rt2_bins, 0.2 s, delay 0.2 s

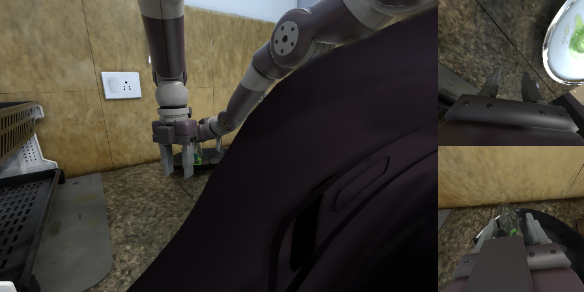R 794 -168 924, 88 12 -46, 14 -99 -1, 63. L 566 -12 921, -1 0 -100, -82 -58 0, 46. Camera 124 150 1116, 81 -51 -28, -54 -84 -3

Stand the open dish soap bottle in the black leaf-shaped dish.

0 103 125 136 128 128 128 84 128 128 128 128 128 128 130
